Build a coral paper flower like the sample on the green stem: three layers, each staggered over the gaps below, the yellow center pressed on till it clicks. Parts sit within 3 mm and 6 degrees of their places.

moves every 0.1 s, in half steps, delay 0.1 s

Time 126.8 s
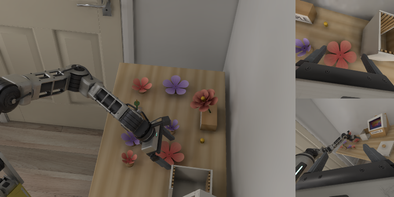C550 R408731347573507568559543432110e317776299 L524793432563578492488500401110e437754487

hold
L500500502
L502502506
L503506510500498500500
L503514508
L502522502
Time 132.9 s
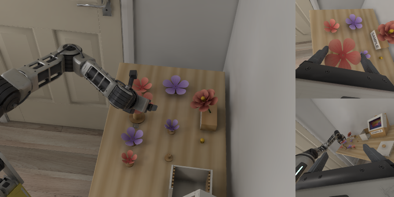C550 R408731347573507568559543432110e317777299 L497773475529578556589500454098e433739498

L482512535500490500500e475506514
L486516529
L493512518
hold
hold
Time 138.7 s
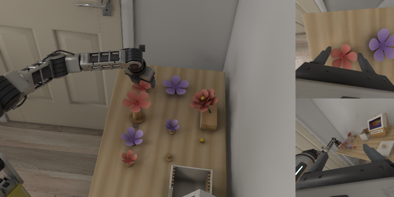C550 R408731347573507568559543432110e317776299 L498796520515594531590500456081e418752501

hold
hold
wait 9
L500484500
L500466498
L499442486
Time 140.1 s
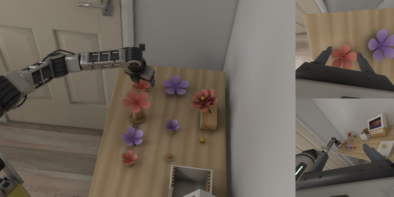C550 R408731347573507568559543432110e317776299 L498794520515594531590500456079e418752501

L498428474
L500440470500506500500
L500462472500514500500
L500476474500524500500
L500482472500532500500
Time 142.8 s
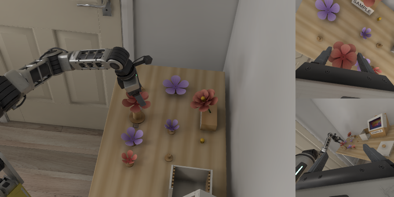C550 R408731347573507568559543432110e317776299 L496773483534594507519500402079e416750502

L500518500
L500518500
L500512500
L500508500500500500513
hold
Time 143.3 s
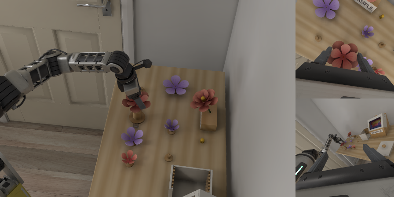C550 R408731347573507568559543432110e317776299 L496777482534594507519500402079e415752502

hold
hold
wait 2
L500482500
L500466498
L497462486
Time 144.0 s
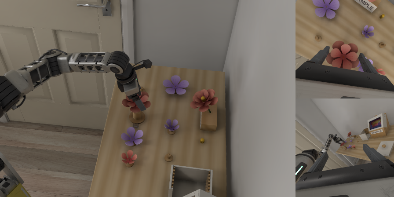C550 R408731347573507568559543432110e317776299 L496777483534594507519500402092e415752502

L494468470500498500500
L491482443502484494500
L487498419507472488500
L486508405509466485500
L484512403509464485473
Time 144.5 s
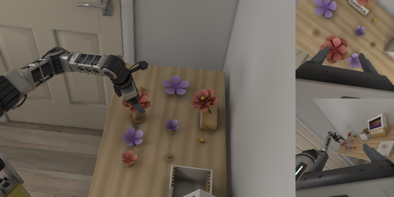C550 R408731347573507568559543432110e317776299 L494770470537592513530502405092e420748502

L485514417507468486500e563424492
L488512433505474488500e561412488
L490512441503478490500e564384474
L489512447503476490500e571356450
L489516449505472488500e575364420
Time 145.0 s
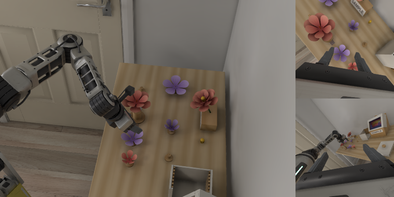C550 R408731347573507568559543432110e317776299 L491774449542585530555502416065e437725498

L489522445507470488500e577400397
L490534439505476490500
L486554431e559460385
L489558445e542476402
L494548472498500500500e524490437
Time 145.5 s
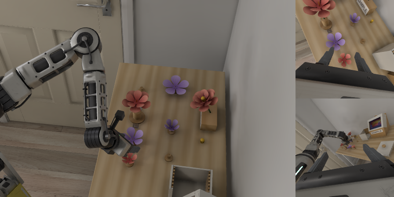C550 R408731347573507568559543432110e317776299 L488781435542579544571501430065e457700470

L499530490
hold
hold
L500498500
hold
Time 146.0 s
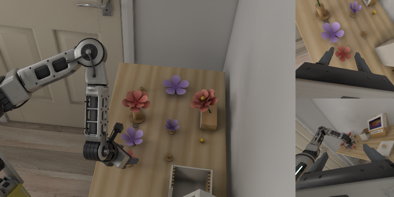C550 R408731347573507568559543432110e316776299 L486789429542580543572500430065e460699461

L500504502
L500512504500502500500e500498492
L500520502e503494484
L500522500500500500497e505496480
L500518500500500500496e505500484
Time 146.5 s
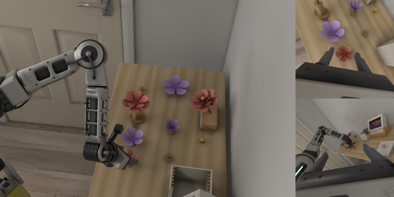C550 R408731347573507568560543432110e317777299 L486792430542580543571500429063e460699459

L500512500500500500497
L500506500
L500502500500500500497
hold
L500500500500500500497
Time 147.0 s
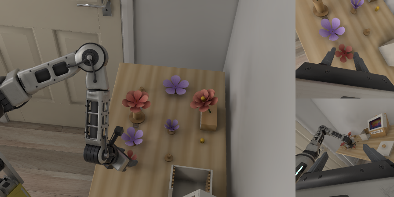C550 R408731347573507568560543432110e317777299 L486795430542580543571500429056e461699457

hold
hold
L500500500500500500497
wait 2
L500500500500500500497
L500500500500500500496
L500500500500500500510
hold
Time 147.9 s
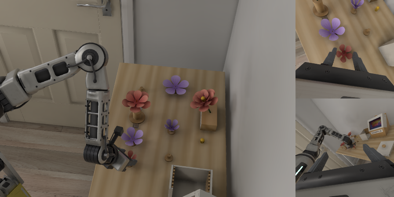C550 R408731347573507568559543432110e317777299 L486795430542580543571500429050e461699456

L500500500500500500497
hold
L500500500500500500497
hold
L500500500500500500497
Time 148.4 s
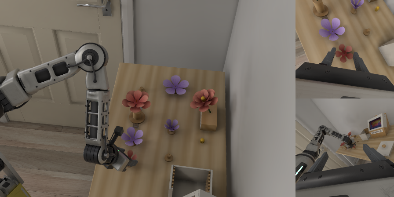C550 R408731347573507568559543432110e317777299 L486795430542580543571500429054e461699456

hold
hold
L500500500500500500497
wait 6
L500484500
L500466504
L501446518
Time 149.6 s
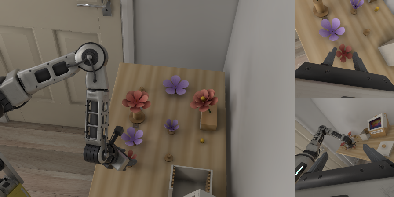C550 R408731347573507568559543432110e317777299 L486794430542580543571500429050e461698457

L504432536
L505440546500506500500
L505458548500510500500
L505472544502514500500
L506480540502518500500e457538579
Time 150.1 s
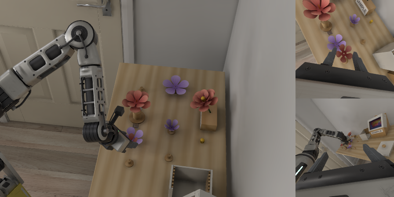C550 R408731347573507568560543432110e317777299 L487779439544580540568500427050e451694475

L506484538500520500500e453546575
L506488536500520500500e452516557
L506486536502518498500e454476533
L504486540502516498500
L505488546500514500500
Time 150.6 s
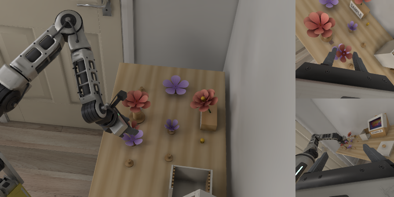C550 R408731347573507568560543432110e317777299 L489774449551580532553500415050e438698492

L505488552500518500500
L508486567500526500500
L507484575500532500500
L506486566500532500500
L505492556500528500500
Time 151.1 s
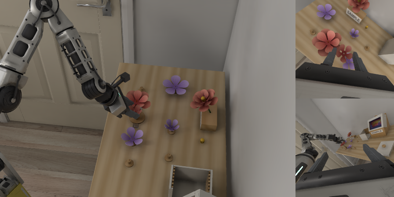C550 R408731347573507568560543432110e317777299 L491770466557580520533500406050e421680493

L505496556500518502500
L505500554500508500500
L503510542500502500500
L502514528
hold
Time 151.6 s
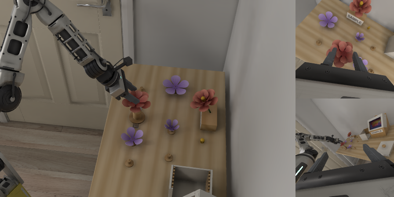C550 R408731347573507568560543432110e317777299 L492770480559580511519500402050e413674492

hold
L500500500
hold
hold
L502504498
L504508498500502500500
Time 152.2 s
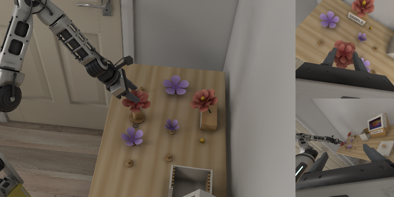C550 R408731347573507568559543432110e317777299 L492771482559580511519500402050e413674493

L502514498
L500516500
L500512500
L500510500
L500508500
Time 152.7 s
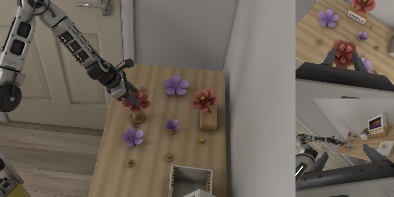C550 R408731347573507568559543432110e317777299 L493774482559580511518500402050e415678495

L500506500500500500514
hold
hold
L500500500
hold
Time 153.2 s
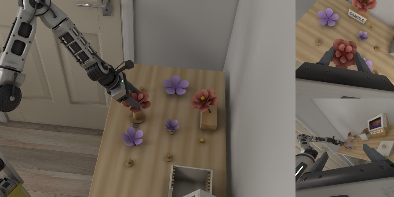C550 R408731347573507568559543432110e317777299 L493776482559580511518500402064e415679496

hold
L500484500
L502468498e491472483
L510464497
L523472489500498500500
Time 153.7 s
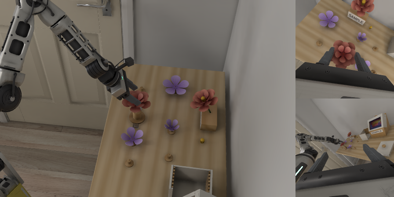C550 R408731347573507568560543432110e317777299 L493771481559580511518500402064e414676494

L552492477502494500500
L576510467502490498500
L591522462500486496500
L593524462500484496500e578578505
L584526463502484496500
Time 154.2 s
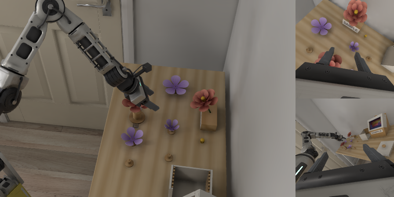C550 R408731347573507568559543432110e317776299 L511772474559579517527500404064e428680489

L576526467502486496500
L559520478500490496500e542572501
L529508492e513560515
Le492554528
Le488554527
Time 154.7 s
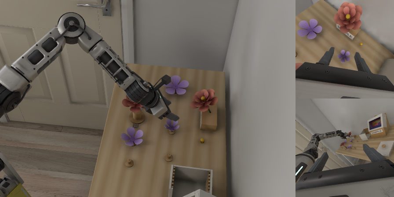C550 R409731347573507568559543432110e317777299 L526777468558578523536501407064e441700491

Le491552521
Le493546516
Le495538510
hold
Le498522504
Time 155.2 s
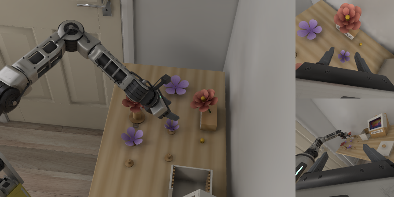C550 R408731347573507568560543432110e317777299 L526777467559578523536500407064e438713497

L500500500
Le500522504
L518506495500496500470
L551518479500490498500
L572532470502484498500e550632433
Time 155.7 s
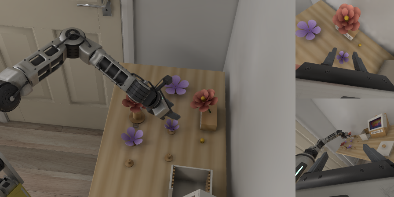C550 R408731347573507568560543432110e317776299 L529777467559577524538500407036e438721497

L584536465502480496500
L586538463502478494500
L582548463502486496500
L574552467
L547546479
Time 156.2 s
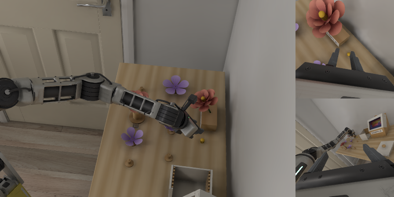C550 R408731347573507568559543432110e317776299 L551789457556576533551500414034e453748471

L523534489
L508518498
hold
hold
hold
hold
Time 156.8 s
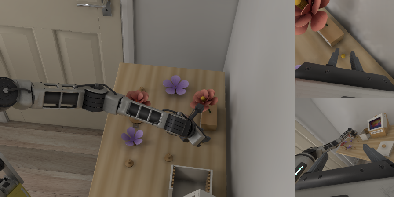C550 R408731347573507568559543432110e317776299 L556795454556575534551500414034e457750460

hold
L500508500
L500516500
L500522500
L500520500
L500516500
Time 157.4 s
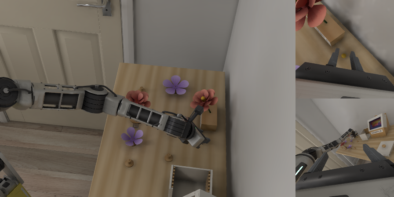C550 R408731347573507568559543432110e317776299 L556799454556575534551500414034e457751460

L500510500
hold
hold
L500500500500500500466
hold
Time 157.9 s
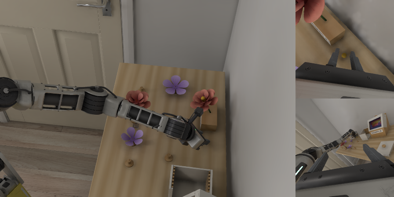C550 R408731347573507568560543432110e317776299 L556801454556575534551500414034e457752459

hold
hold
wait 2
L500486500
L496472502
L477460511
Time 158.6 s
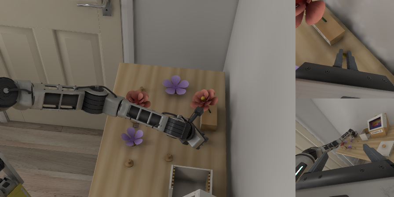C550 R408731347573507568559543432110e317776299 L556798454557575534551500414013e457751459

L457454521
L438450532498502500500
L424448537498504500500
L417448539500506500500
L418450537500506502500
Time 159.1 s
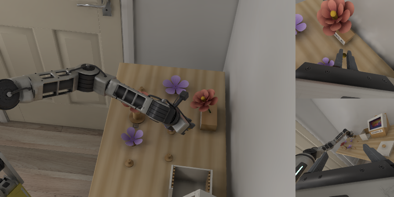C550 R408731347573507568560543432110e317776299 L540785462558575532549499413013e449746480

L418452537500506502500
L420452535500506500500
L418454535500506502500e448326533
L414458537500504502500e437348516
L411462543500504502500
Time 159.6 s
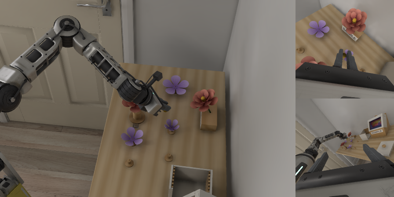C550 R408731347573507568560543432110e317777299 L518772471560575529543500410013e435710498

L409468544500506502500
L413484541498504502500
L422502535
L450520525
L477528513
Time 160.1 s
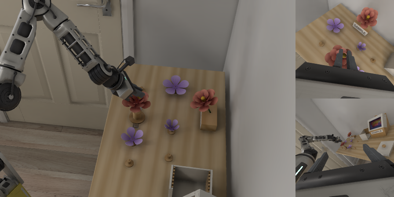C550 R408731347573507568560543432110e317777299 L495768482560575527540500409013e415684499

L494522504
hold
hold
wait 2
L500502500
L500504500
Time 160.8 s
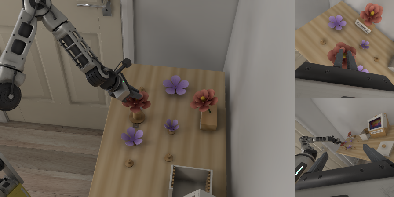C550 R408731347573507568559543432110e317777299 L494772483560575527541500409013e415685500

L500506500
L500510500
L500512500
L500510500
L500510500
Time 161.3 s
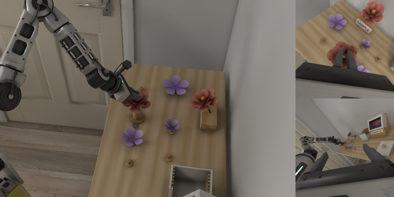C550 R408731347573507568559543432110e317777299 L494774483560575527541500409013e416686500

L500512500
L500512500
L498516500
L498520500
L498524500
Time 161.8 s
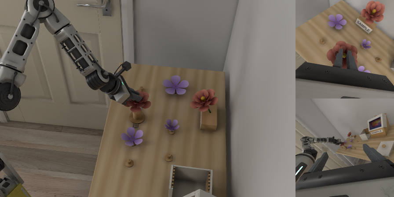C550 R408731347573507568560543432110e317776299 L494775483561574527541500409013e417687500

L498524500
hold
hold
L496512498
L496502498
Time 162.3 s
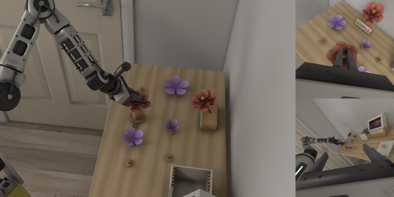C550 R408731346573507568560543432110e317777299 L494775483562574527540500409013e417688501

L500500498
L500500498500500502510
L500500500500500500506
hold
hold
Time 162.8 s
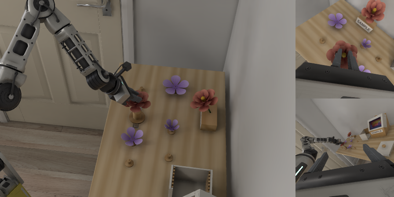C550 R408731347573507568560543432110e317777299 L494775482560575527541500409019e417687500

L500496500
L500484500
L498468498e482484497
L488444495e466466492
L479424491500500500540e451446481
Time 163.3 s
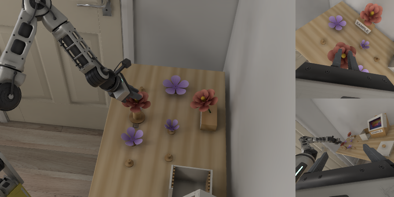C550 R408731347573507568559543432110e317777299 L493770482560575527541500409019e415685500

L463420482500500500540e439446478
L453430477500500500539e430472494
L459450483e439500510
L473470490e461514516
L488488495e481510509
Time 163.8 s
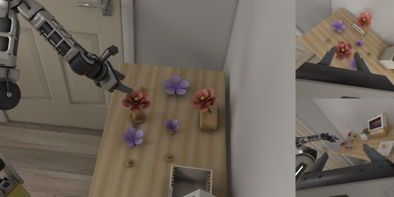C550 R408731347573507568560543432110e317777299 L483752478561575527541500409060e398676498

Le496504502
hold
hold
L500500500
hold
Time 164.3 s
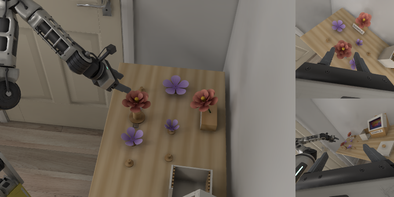C550 R408731347573507568560543432110e317777299 L483751478560575527541500409060e396677499

hold
hold
hold
hold
hold
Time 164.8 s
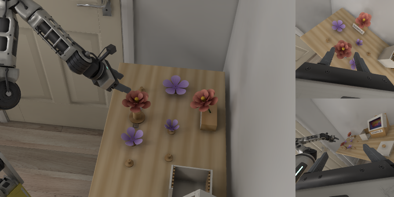C550 R408731347573507568560543432110e317777299 L483751477560575527541500409060e396677499

done
